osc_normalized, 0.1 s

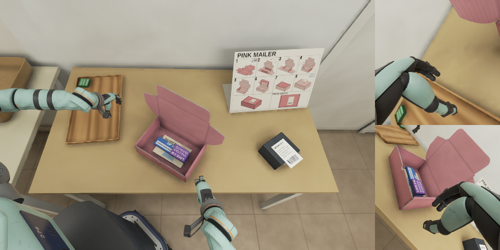R 435 -135 163, 13 16 -98, 63 75 20, 30, tips 12 18 105, 18 61 105, 4 61 105. L 457 370 128, 0 0 -100, -93 -36 0, 61, tips 12 -3 105, 18 -76 106, 3 -76 105. Base. Camera 273 -190 897, 39 31 -87, 67 -74 4

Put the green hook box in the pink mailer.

[0.000, 0.000, 0.000, 0.000, 0.000, 0.000, 0.25, 0.000, 0.000, 0.000, 0.000, 0.000, 0.000, 0.000, 0.000, 0.000, 0.001, 0.154, -0.018, -0.006, 0.000, 0.044, -0.52, 0.000, 0.000, 0.000, 0.000, 0.000, 0.000, 0.000, 0.000, 0.000, 0.000, 0.000, 0.000]
